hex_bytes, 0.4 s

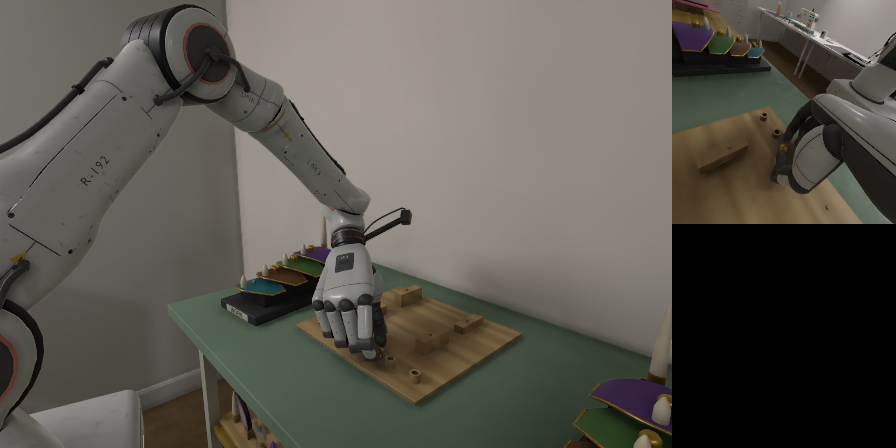R 68 366 608, 27 96 -12, -27 -5 -96, 11, tips 25 44 155, 25 90 157, 9 62 105, -14 57 94, -30 55 84. Camera 379, 0 22 98, 100 1 0

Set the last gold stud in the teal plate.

7FE80282B800800800EC8800800800800800800800800800800800800800800800
